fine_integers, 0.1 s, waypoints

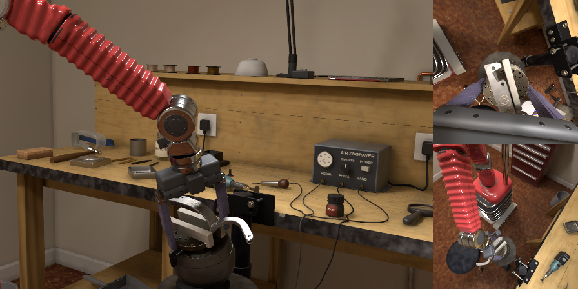R 437 473 145, -1 32 -95, 55 80 27, 116. Camera 1026 -427 510, -51 84 -16, 85 52 3
43721,47253,14470,-8517,-28789,-4727,11568

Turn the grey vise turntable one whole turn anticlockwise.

43616,47380,14570,-8145,-28953,-4679,10787
